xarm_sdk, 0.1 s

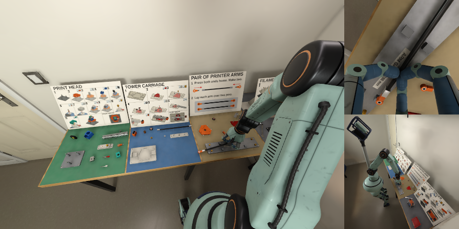R 327 -206 19, 1 0 -100, 99 14 1, 1, tips 0 -13 131, 5 3 131, -5 4 131. Base. Head -8 50. Camera 47 199 696, 64 -9 -77, -14 -99 0
arm.set_servo_cartesian([326.6, -206.3, 19.3, 179.7, -0.1, 98.2])
arm.set_gripper_position(5)
arm.move_thumb(0.0, -12.7, 130.7)
arm.move_index(5.3, 3.5, 131.5)
arm.move_middle(-5.1, 3.5, 131.3)
base.move(0.0, 0.0, 0.0)
head.move(-7.9, 50.0)

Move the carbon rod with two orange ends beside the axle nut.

arm.set_servo_cartesian([332.1, -178.0, 54.3, 177.5, 1.5, 97.1])
arm.set_gripper_position(97)
arm.move_thumb(0.0, 5.0, 115.7)
arm.move_index(-18.6, -10.7, 104.1)
arm.move_middle(18.3, -10.6, 103.2)
base.move(0.0, -0.2, 0.0)
head.move(-7.7, 50.0)
